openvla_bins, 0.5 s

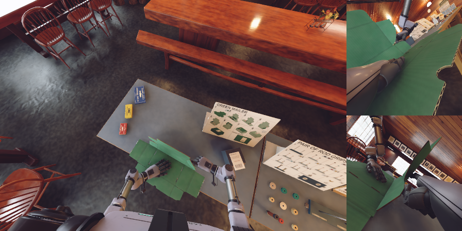R 155 346 864, -50 6 87, -71 -59 -37, 0, tips 31 83 88, 30 144 95, 5 40 64, -11 38 59, -27 36 54. L -98 437 921, 37 20 91, -81 54 22, 30, tips 55 -104 74, 30 -143 97, 5 -154 101, -20 -145 97, -44 -123 85. Base. Head 8 68. Camera 1766, 0 -37 -93

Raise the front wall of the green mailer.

113 160 109 112 140 109 0 128 125 128 127 123 136 128 128 128 128 128 128 128 128 128 128 128 128 128 128 128 40 128 128 128 128 128 128 128 128 128 128 128 128 128 129 127 128 128 128 128 128
